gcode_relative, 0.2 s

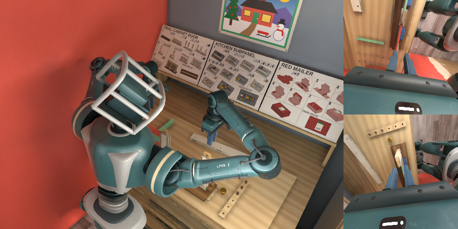R 323 -216 365, 0 -1 -100, -100 0 0, 18. L 323 135 365, 0 0 -100, -100 -1 0, 18. Base. Camera -462 -621 1154, 62 49 -61, 64 -77 3

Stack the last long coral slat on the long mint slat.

T2 G91 G1 X14.3 Y9.9 Z-7.2 A0.0 B0.0 C3.0 S25.7
